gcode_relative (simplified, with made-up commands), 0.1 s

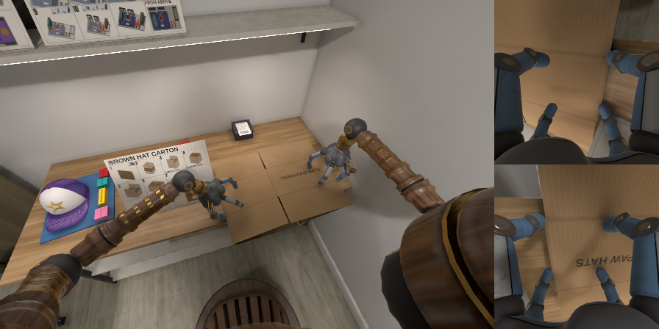R 607 -506 85, -2 16 -99, 62 78 12, 130, tips 0 -79 179, 70 0 179, 0 71 179, -77 -4 179. L 554 -10 48, 6 -54 -84, -77 50 -38, 128, tips 0 77 179, 71 0 179, 0 -71 179, -76 2 178. Base. Camera 109 -15 874, 61 -11 -78, -18 -98 0

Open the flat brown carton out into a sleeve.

T1 G91 G1 X0.0 Y0.0 Z0.0 A0.0 B0.0 C0.0 S126.9
T1 M100 (index) -1.0 0.0 0.0
T2 G91 G1 X0.0 Y0.0 Z0.0 A0.0 B0.0 C0.0 S113.8
T2 M100 (index) 1.4 0.0 0.0
T2 M100 (middle) 0.0 -1.4 0.0
T2 M100 (ring) -2.0 -0.9 0.7
